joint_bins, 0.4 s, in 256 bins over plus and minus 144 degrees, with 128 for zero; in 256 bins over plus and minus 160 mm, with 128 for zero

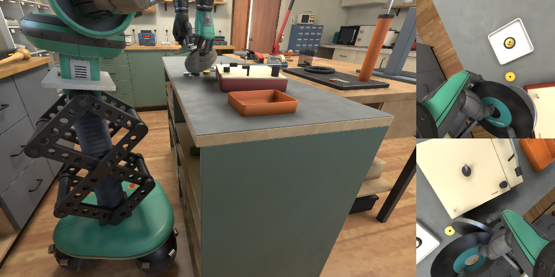R joints 110 41 -89 113 103 -87 163, 435 -28 990, 0 69 -72, -2 -72 -69, 37, tips 15 21 124, 24 72 126, 6 73 126, -10 40 66, -21 39 59. L joints 105 51 -83 116 101 -92 155, 434 88 992, -2 -70 -72, -1 -72 70, 35, tips 15 -22 124, 24 -73 125, 6 -72 125, -10 -40 66, -22 -39 59. Torso joints 213. Base. Camera 18 -861 1057, 42 78 -47, 88 -47 1

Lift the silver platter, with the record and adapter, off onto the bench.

124 128 125 129 123 132 129 88 128 128 128 128 129 128 128 129 128 128 128 128 128 128 128 124 130 124 130 123 133 127 93 128 128 128 128 128 128 128 128 128 128 128 128 128 128 128 130 128 128 128
